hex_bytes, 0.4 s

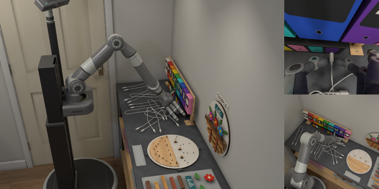R 250 1257 1914, 65 76 -1, 14 -13 -98, 20, tips 0 -23 158, 30 112 167, 0 20 160, -30 110 168. Base. Camera 2144, 0 50 86, 100 1 0

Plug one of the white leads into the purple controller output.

7F88038147EC836808DBE8008008008008587AE80080080080085A7AE800800800
